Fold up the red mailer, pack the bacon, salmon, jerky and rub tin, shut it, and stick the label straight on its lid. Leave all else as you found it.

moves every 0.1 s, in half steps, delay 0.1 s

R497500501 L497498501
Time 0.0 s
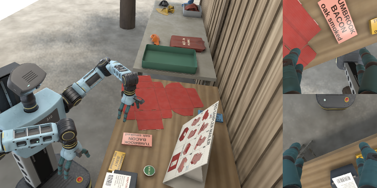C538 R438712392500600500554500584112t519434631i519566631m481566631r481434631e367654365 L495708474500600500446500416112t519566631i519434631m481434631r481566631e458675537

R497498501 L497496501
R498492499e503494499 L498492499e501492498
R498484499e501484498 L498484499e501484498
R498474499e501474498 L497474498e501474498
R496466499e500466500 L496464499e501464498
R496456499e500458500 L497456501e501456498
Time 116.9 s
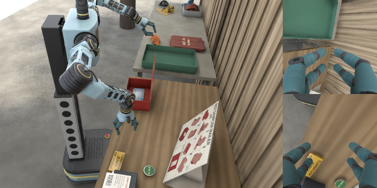C538 R491719449500600500595500532075t519454631i519546631m481545631r481454631e446613416 L534660643580560501559420507014t519516631i519485631m481485631r481515631e419612668

R464496369498572499500
R465492381498568499500
R475492417497548501500
R485494458
hold
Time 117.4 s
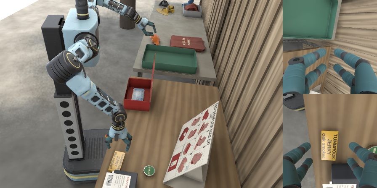C538 R484719423500600500598500482075t519454631i519546631m481545631r481454631e437603417 L534660642580560501559420507014t519516631i519485631m481485631r481515631e419612668

hold
hold
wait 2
R499500502
R498500503
hold
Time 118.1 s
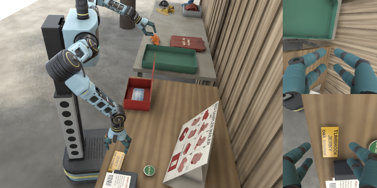C538 R484719421500600499598500479075t519454631i519546631m481545631r481454631e437603417 L534660642580560501559420507014t519516631i519485631m481485631r481515631e419612668

hold
hold
R497532491t500503500i500497500m500497500r500504500
R495562482i500495500m500495500r500505500
R494584477t500503500i500497500m500497500r500503500
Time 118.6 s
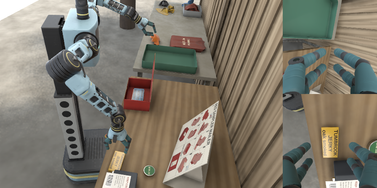C538 R484720421500600499598500479074t519455631i519545631m481545631r481455631e438604417 L534660643580560501559420507014t519516631i519485631m481485631r481515631e419612668

R495586479t500504500i500494500m500494500r500506500
R495580487t500501500i500499500m500499500r500501500
R495572494m500501500r500499500
R498558499i500502500r500498500
R497544501
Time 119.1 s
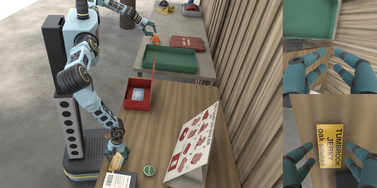C538 R483738418500600500598500479066t519459631i519540631m481540631r481460631e446616415 L534660642580560501560420507014t519516631i519485631m481485631r481515631e419612668

R497526501
R497512501
hold
Rt500505500i500495500m500495500r500505500
hold
